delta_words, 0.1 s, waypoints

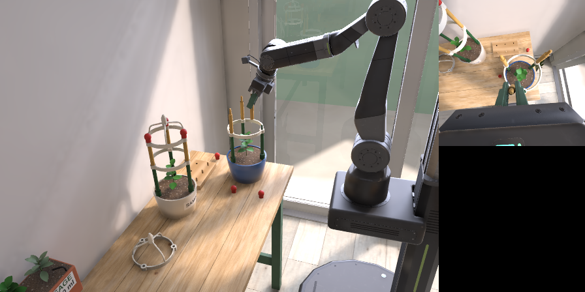R 75 627 1332, -38 91 17, 41 0 91, 13. Base. Camera 988, -4 52 86, 100 7 0

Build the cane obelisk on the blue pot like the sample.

R right 31 down 14 away 19 cw 1 close 12 B501500500
